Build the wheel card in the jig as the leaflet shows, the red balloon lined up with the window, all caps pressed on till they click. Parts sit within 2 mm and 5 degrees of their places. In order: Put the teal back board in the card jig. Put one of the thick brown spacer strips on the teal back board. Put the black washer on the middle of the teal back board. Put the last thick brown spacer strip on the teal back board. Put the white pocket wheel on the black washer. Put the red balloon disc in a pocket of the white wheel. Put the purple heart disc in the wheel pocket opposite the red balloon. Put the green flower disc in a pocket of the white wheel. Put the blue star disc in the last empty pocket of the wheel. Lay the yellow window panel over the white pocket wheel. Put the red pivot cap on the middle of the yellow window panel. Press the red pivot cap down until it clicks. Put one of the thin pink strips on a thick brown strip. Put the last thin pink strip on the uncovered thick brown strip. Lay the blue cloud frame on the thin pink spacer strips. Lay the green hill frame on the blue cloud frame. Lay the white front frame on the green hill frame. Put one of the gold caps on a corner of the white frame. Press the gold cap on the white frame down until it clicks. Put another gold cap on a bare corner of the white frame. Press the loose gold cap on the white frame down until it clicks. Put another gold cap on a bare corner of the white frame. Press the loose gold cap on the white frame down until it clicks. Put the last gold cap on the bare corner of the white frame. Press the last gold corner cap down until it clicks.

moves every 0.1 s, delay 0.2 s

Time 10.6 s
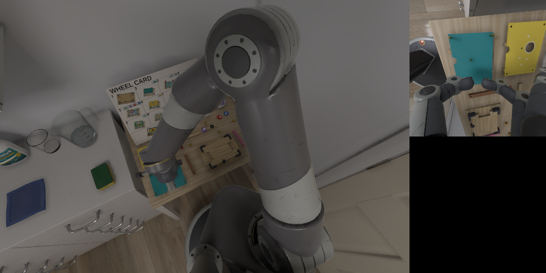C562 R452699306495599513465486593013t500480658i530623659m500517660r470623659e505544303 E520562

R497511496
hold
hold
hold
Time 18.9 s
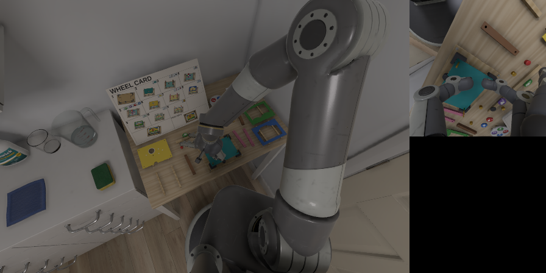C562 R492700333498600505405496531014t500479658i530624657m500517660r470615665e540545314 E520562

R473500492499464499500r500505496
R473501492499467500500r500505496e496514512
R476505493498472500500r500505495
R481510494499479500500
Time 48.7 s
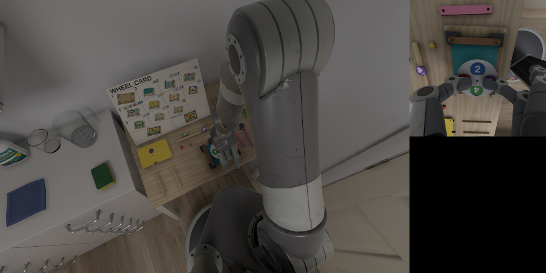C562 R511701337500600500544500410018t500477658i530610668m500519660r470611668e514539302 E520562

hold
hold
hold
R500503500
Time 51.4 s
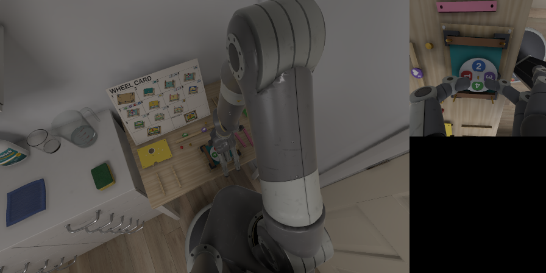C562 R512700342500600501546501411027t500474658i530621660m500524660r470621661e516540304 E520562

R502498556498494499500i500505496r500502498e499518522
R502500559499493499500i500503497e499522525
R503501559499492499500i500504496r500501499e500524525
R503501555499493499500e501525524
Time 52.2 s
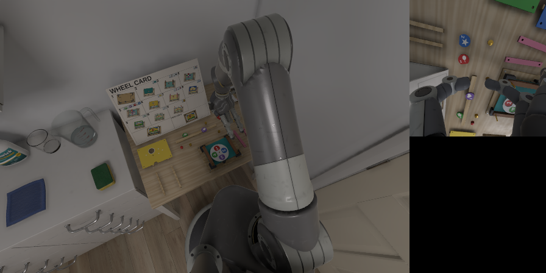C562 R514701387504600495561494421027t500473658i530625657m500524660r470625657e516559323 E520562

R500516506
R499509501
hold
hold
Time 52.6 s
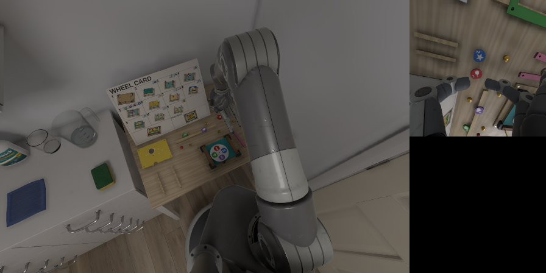C562 R514707392504600496562494422027t500473658i530625657m500524660r470625657e515566327 E520562

hold
hold
R500505500500501500500
R500510500500502500500
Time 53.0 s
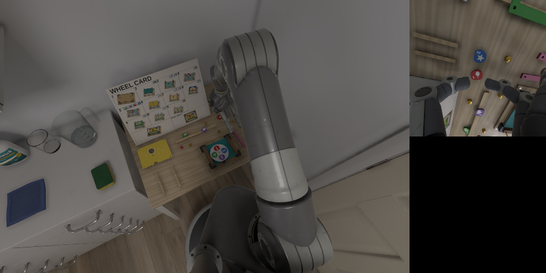C562 R514707392504600496562495422027t500473658i530625657m500524660r470625657e515566327 E520562

R500512500
R500510500
R500506500
hold
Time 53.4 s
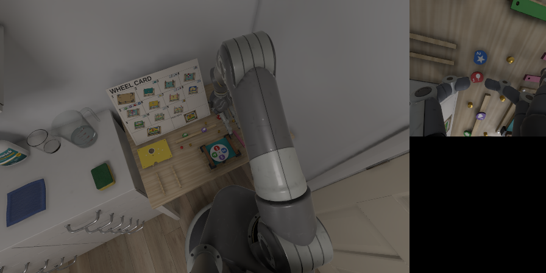C562 R514712392504600496561495421027t500473658i530625657m500524660r470625657e515569329 E520562

hold
hold
R499501499t500505500m500495500
R499502499
Rt500505500
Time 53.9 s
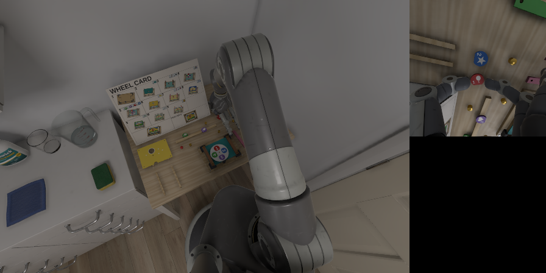C562 R514712392504600496561494421026t500474658i530625657m500523660r470626656e515569329 E520562

R500501500t500504500m500495500
Rt500503500m500495500
Rt500503500m500495500
Rt500504500m500495500
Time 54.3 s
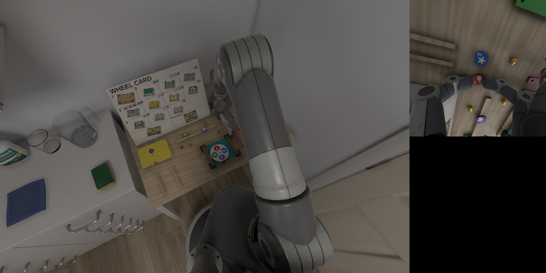C562 R514713392504600495561494421013t500479658i530625657m500516660r470626655e515570329 E520562

Rt500504500m500495500
R500499499t500504499m500495500
R500496499t500504499m500495500
R500490500t500504499m500495500
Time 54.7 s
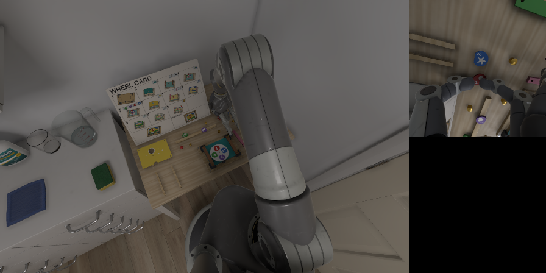C562 R514713391504600495561494421005t500483658i530625657m500511660r470626656e515569329 E520562

R500484500t500504500
R500475497500499500500t500504500
R499469491500496500500t500504500
R498466478500486501500t500505500
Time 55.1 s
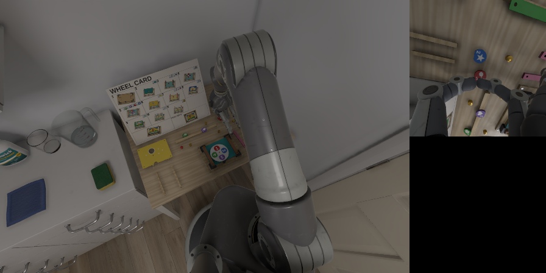C562 R514706391503600496561495421000t500486658i530625657m500507660r470625657e515564326 E520562

R497470464500476501500t500501499i500499502m500497498r500498502
R496481455500468500500t500501499i500495505m500496498r500494505
R495493450500463500500i500493506r500493506
R495499450500460500500i500494505r500492506
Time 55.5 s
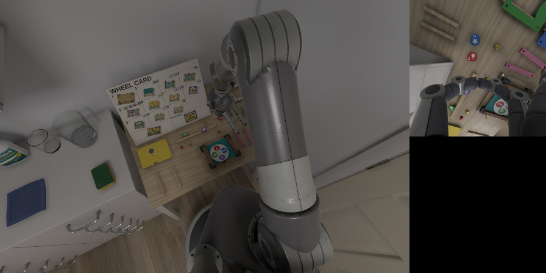C562 R512693377504600498584496446000t500488658i530624657m500508660r470623658e518549315 E520562

R496500451499460499500r500493505e510481480
R495501452499463499500i500496503r500494504e508484482
R495503456499468499500i500496503e504487485
R497510465499477499500t500501499i500496503r500498502
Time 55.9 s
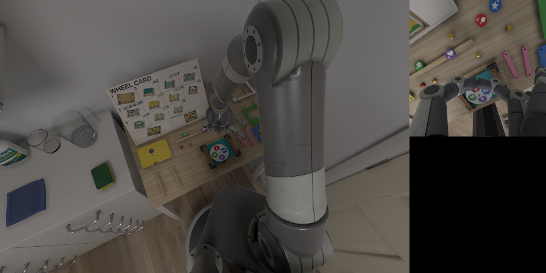C562 R510693355505600501600495504000t500487658i530618663m500507660r470614665e522539305 E520562

R498518476499486500500i500497502
R499520488499494500500i500497502m500497499r500499501
R500516496500498500500
R500509499
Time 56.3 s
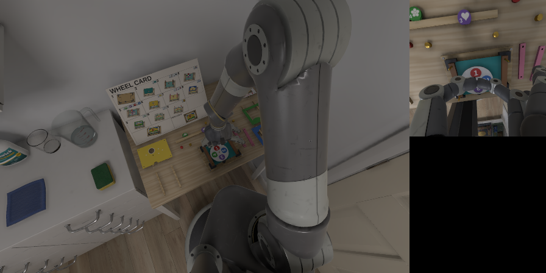C562 R509700343505600502595495529000t500487658i530613666m500507660r470612667e520540305 E520562

Rt500501499m500498498
hold
hold
R500492504t500500499i500501499m500500499r500501499
R501485511t500494500i500505496m500507500r500506496
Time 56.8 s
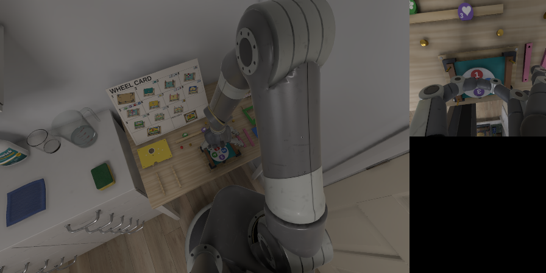C562 R509702343505600502595495530000t500487658i530612667m500507660r470612667e519541307 E520562

R504489527t500488501i500511492m500515501r500511492
R508497543499499500500t500487501i500511491m500516501r500512491
R515500554499494500500
R522500557500487500500t500495500m500506500
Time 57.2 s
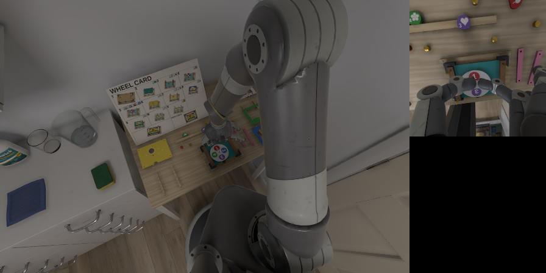C562 R510698352505600502595495530011t500481658i530619662m500516660r470620661e523542309 E520562

R526500552500475501500
R527500546500464501500
R529500543500459501500
R529499541500458501500
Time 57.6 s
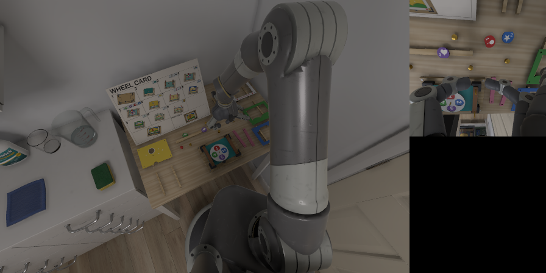C562 R520698376504600502583496556027t500474658i530624657m500524660r470623659e536550319 E520562

R524499538501457500500e537520514
R515500534501456500500
R496502521501458500500
R471506503502463500500
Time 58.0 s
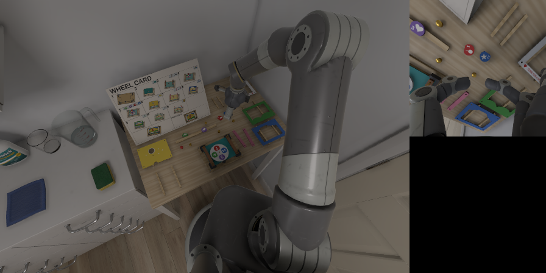C562 R531698395501600503522496597027t500473658i530624657m500524660r470623659e552559326 E520562

R459511491502472500500
R462514486501483500500
R475516489500491500500
R487517494500496500500
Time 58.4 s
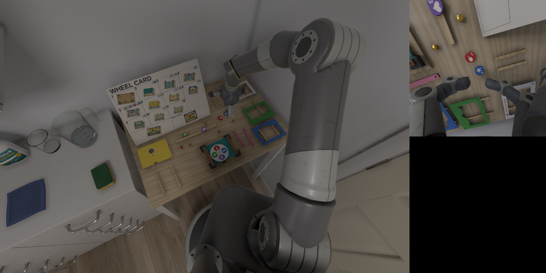C562 R517702394499600505479495598027t500473658i530624657m500524660r470623659e549562328 E520562

R494513498
hold
R500501499
hold
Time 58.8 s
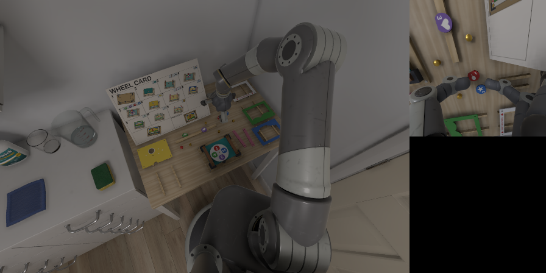C562 R513707392499600505475495597027t500473658i530624657m500524660r470623659e546565330 E520562

hold
R502501499501500500500
R503504496502501501500
R503506495
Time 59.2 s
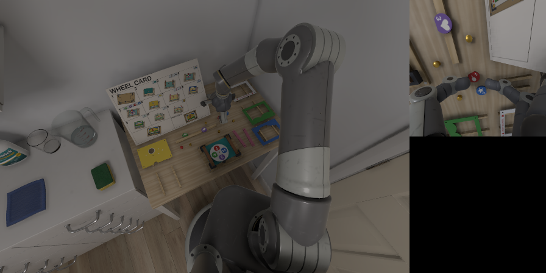C562 R514708392499600506475494597027t500473658i530624657m500524660r470623659e546565330 E520562

R503508497501500500500
R502509499501500500500
R500508499
R500505500
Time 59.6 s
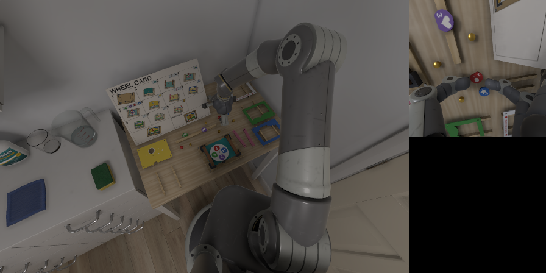C562 R515711390498600508476492597027t500473658i530624657m500524660r470623659e546565330 E520562

hold
hold
Rt500502500m500499500
R500501500t500506500m500495500
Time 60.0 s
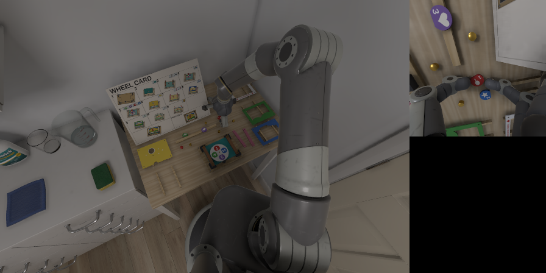C562 R515712390498600508476492597027t500474658i530624657m500524660r470623659e546566331 E520562

hold
Rm500495500
Rt500499499m500499499
Rt500500499i500497503m500496498r500500499
Ri500496504r500498502
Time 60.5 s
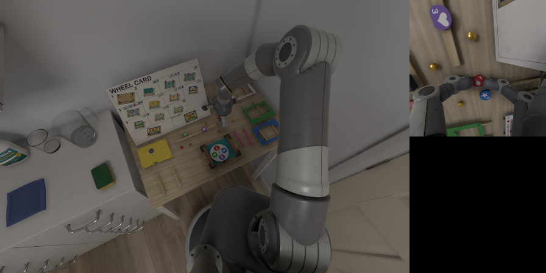C562 R515713391498600508476492597020t500477658i530624657m500521661r470623659e546566331 E520562

Ri500494505r500497503
Rt500502499i500492506r500498501
R501498500r500498501
R501496500i500494504r500498501
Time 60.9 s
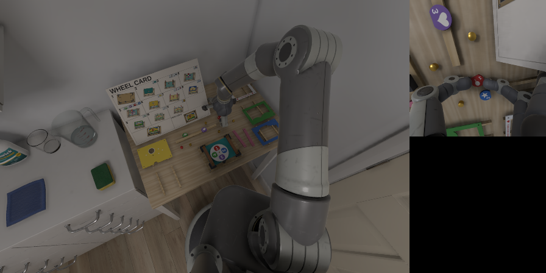C562 R515713390498600508476492597020t500476658i530618662m500520660r470619662e546566331 E520562

R500489500r500494504
R501482499
R507474496
R514470488
